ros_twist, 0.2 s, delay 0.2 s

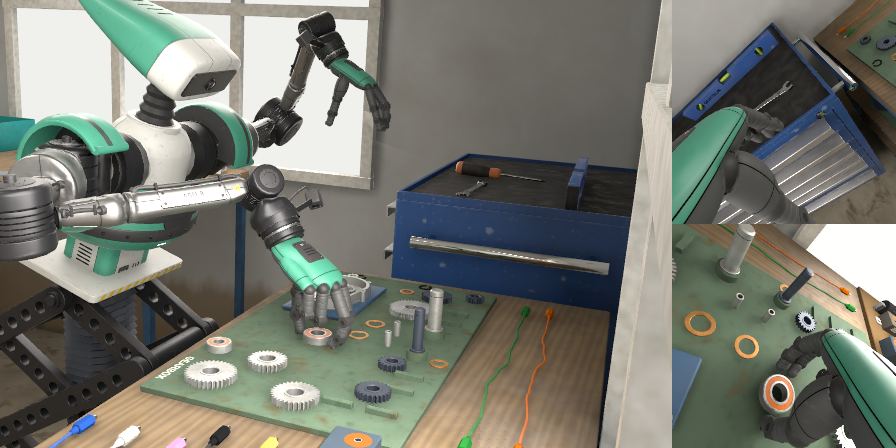R 559 -234 23, 0 1 -100, 97 -25 0, 51, tips 15 13 124, 24 79 125, 6 79 125, -10 40 66, -21 39 60. L 378 330 266, 0 0 -100, -100 0 0, 96, tips 15 12 123, 21 -106 124, 4 -106 125, -13 -107 122, -28 -104 102. Base. Camera 963 -1169 422, -37 90 -23, 92 39 5

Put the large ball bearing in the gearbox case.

right_twist: {linear: {x: 0.000, y: 0.000, z: 0.005}, angular: {x: 0.00, y: 0.00, z: 0.00}}
right_gripper: {position: 0.023}
right_thumb: {thumb_x: 0.000, thumb_y: 0.015, thumb_z: 0.000}
right_index: {index_x: 0.000, index_y: -0.020, index_z: 0.000}
right_middle: {middle_x: 0.000, middle_y: -0.027, middle_z: 0.000}
right_ring: {ring_x: 0.000, ring_y: 0.000, ring_z: 0.000}
right_little: {little_x: 0.000, little_y: 0.000, little_z: 0.000}
left_twist: {linear: {x: 0.000, y: 0.000, z: 0.000}, angular: {x: 0.00, y: 0.00, z: 0.00}}
left_gripper: {position: 0.096}
left_thumb: {thumb_x: 0.000, thumb_y: 0.000, thumb_z: 0.000}
left_index: {index_x: 0.000, index_y: 0.000, index_z: 0.000}
left_middle: {middle_x: 0.000, middle_y: 0.000, middle_z: 0.000}
left_ring: {ring_x: 0.000, ring_y: 0.000, ring_z: 0.000}
left_little: {little_x: 0.000, little_y: 0.000, little_z: 0.000}
cmd_vel: {linear: {x: 0.000, y: 0.000}, angular: {z: 0.00}}
